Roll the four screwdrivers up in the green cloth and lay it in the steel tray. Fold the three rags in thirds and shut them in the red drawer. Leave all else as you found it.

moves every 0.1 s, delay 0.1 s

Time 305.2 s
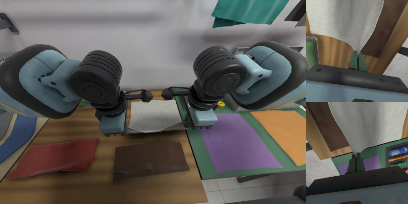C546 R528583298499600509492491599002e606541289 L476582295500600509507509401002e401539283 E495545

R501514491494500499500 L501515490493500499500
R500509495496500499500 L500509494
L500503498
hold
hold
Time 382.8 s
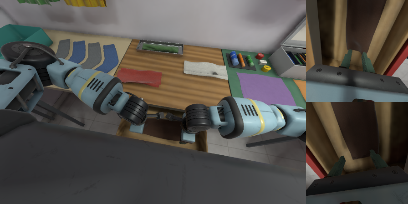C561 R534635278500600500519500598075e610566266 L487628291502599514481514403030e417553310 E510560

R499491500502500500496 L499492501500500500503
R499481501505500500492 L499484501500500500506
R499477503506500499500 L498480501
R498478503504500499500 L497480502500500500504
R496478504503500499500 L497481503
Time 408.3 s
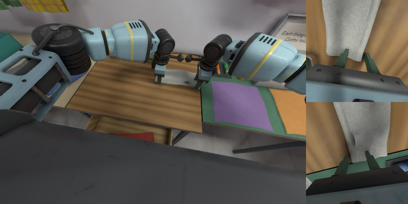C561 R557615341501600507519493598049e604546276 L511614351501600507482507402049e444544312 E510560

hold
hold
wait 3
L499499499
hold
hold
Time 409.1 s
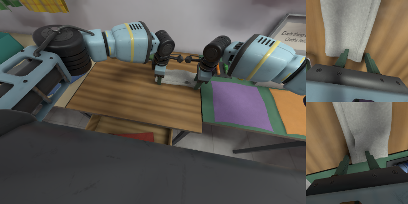C561 R557615341501600507519493598049e604547276 L511614351501600507482507402049e444545312 E510560

hold
R500502500 L500502500
R500504500 L500504500
R500506500 L500505500
R500505500 L500504500
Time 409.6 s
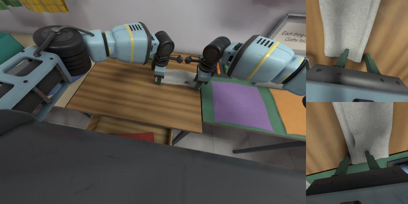C561 R557616341501600507519493598049e604547276 L511615351501600507482507402049e444545312 E510560

R500503500
hold
hold
R500503501500500500495 L500503502501500500495
R500503503501500500489 L501503503501500500490
R501503504 L501503504
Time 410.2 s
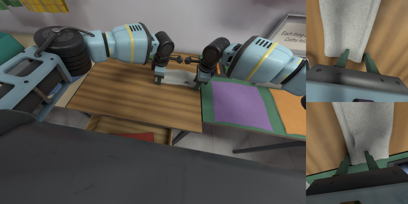C561 R557617341501600507519493598039e604548276 L511615351501600507482508402040e444545313 E510560

R501503504501500499493 L501503504501500499492
R501503505502500499500 L501503505502500499500
R501503504502500500495 L500503504502500500496
R502503505502500500500 L500503505502500500500
R502503505502500499494 L500503505502500500494
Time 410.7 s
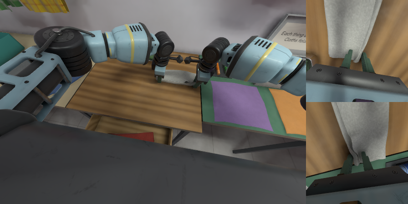C561 R557617342501600510518490598028e604548276 L512615353502600510481510402028e444545313 E510560

R502503505502500499500 L501503505502500499500
R501503504503500499495 L501503504503500499494
R502503505 L501503505503500500500
R501503505503501500493 L500503504503500500495
R501503505 L500504505
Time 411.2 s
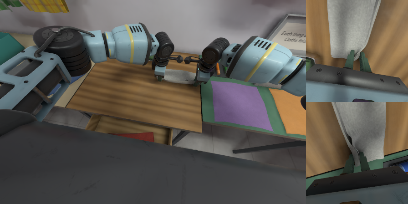C561 R558617344503599514518486597014e604548276 L512615355503599514481514403013e444545313 E510560

R502503504501500500493 L500504504501499500493
R502503504500500499493 L500504505500499500493
R502504503500500499495 L499504505
R501504502500500500495
R502504501500500500495
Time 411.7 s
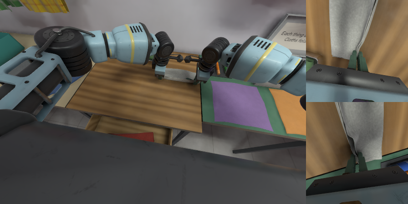C561 R558617346503599516518484597010e603548276 L512615356503599515482516403005e444545312 E510560

R502504501 L499504501500500500490
hold
L499504501
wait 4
R502498503500500499500 L499498504501500501500
R502491505501500499500e499492501 L500492506502500500500e501492501
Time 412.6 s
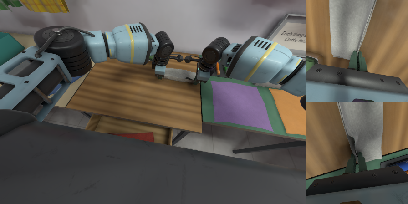C561 R558616346503599517518483597008e604547276 L512614357503599516481517403003e444545312 E510560

R502487505502500499500e501489500 L500488506502500500500e499489500
R501485504503500499500 L500486504503500500500
R501482503503500499500 L501484503503500499500
R500481502503500500500 L500482502503499499500
R500481501503500500500 L499482501503500499500
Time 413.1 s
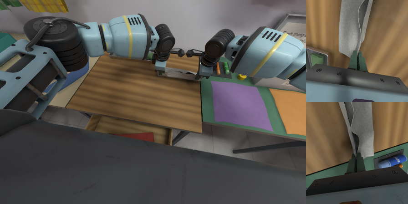C561 R559608348504598521518479596004e604543276 L513608359504598521482521404003e443541312 E510560

R500481500504500499500 L500481500504500500500
R500479499504500499500 L500480498504500500500
R500479497504500499500 L500479497504500500500
R499478497504500499500 L499478496504500499500
R499479497503500499500 L499479495504500499500e492484499
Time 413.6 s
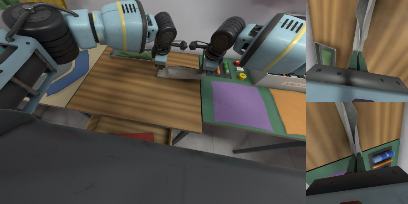C561 R559596347506596529518471594004e608538273 L512596357505596528482529406003e439534312 E510560

R499487497502500500500 L499486497
R500495499501500500500
hold
hold
hold
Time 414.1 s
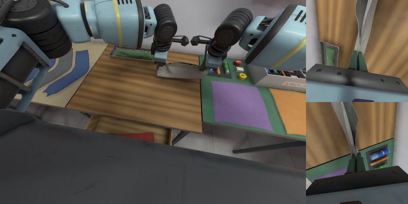C561 R558593347506595531518469593004e609536273 L512592356506595530482531407003e438531312 E510560

hold
hold
R500501500
hold
hold
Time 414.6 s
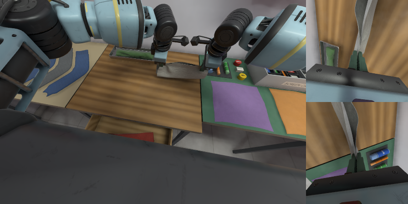C561 R558593347506595530518469593004e609536273 L512592356506595530482531407003e438531312 E510560

hold
hold
hold
hold
B498504500
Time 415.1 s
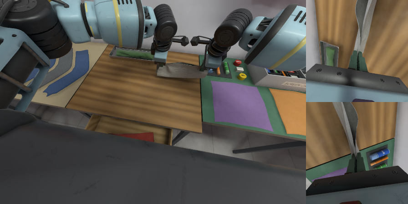C561 R558593347506595530518469593004e609536273 L512592356506595530482531407003e438531312 E510560

B494510500
B490516500
B487522500
B484527500
B482531500
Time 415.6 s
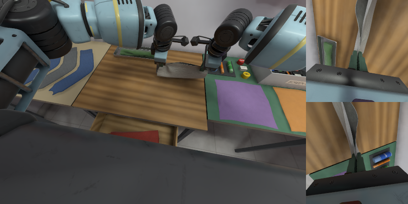C561 R558593347506595530518469593004e610536273 L512592357506595530482531407003e439531313 E510560

B480533500
B479535500
B479535500
B480534500
B481532500
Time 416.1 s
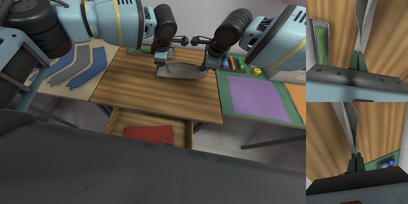C561 R558593347506595531518469593004e611536274 L512592357506595530482531407003e440531313 E510560

B483529500
B485525499
B488520499
B492514500
B496508501
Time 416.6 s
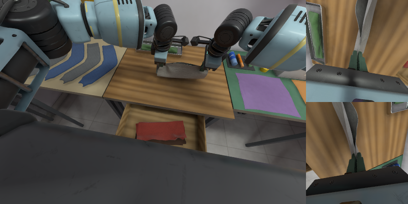C561 R559593347506595531518469593004e610536273 L512592357506595530482531407003e439531313 E510560

hold
hold
hold
hold
hold
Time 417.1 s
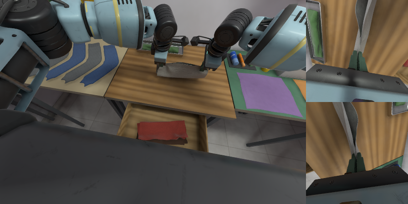C561 R558593347506595530518469593004e608536273 L512592356506595530482531407003e437531312 E510560

hold
R494497487501500500500 L494497487501500500500
R488494474502500499500 L489494474503500500500
R486492468503500499500 L486492468503500499500
R486493469503500499500 L486493469503500499500
